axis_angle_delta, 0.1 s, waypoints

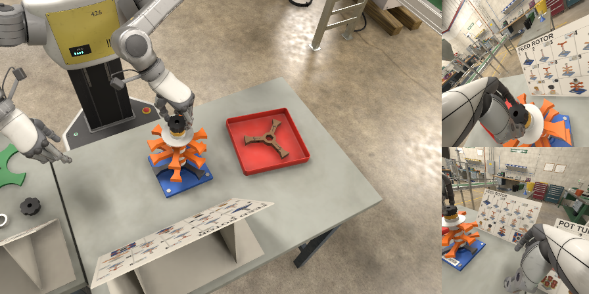R 581 -190 227, -4 42 -91, 100 9 0, 39, tips 12 13 134, 16 89 136, 7 47 80, -11 44 71. L 639 100 250, 0 1 -100, -77 -63 -1, 24, tips 14 -23 134, 17 -80 135, 7 -47 75, -11 -44 67. Base. Camera 1185 -100 997, -47 30 -83, 46 89 6

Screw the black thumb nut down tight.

right position: 0.1 0.0 -0.1; rotation: -0.55 -0.03 0.84 0.5; thumb: 0.0 0.0 0.0; index: 0.0 0.0 0.0; middle: 0.0 0.0 0.0; ring: 0.0 0.0 0.0
left position: 0.1 0.1 0.0; rotation: -0.03 0.00 -1.00 11.9; gripper: 1.0; thumb: 0.3 -3.3 -1.1; index: 0.4 3.4 -1.1; middle: 0.0 0.0 -0.2; ring: 0.0 0.0 -0.3
base: 0.0 0.0 0.0
